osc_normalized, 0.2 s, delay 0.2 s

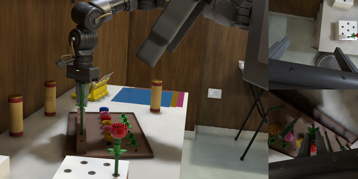R 554 -467 122, 0 0 -100, 68 -73 0, 13. L 509 312 409, 45 -22 -87, -45 -89 0, 110. Base. Camera 617 683 451, -20 -95 -24, -98 19 6

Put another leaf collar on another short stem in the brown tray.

[0.000, 0.000, 0.000, 0.000, 0.000, 0.000, 0.56, 0.000, 0.000, 0.000, 0.000, 0.000, 0.000, -1.00, 0.000, 0.000, 0.000]
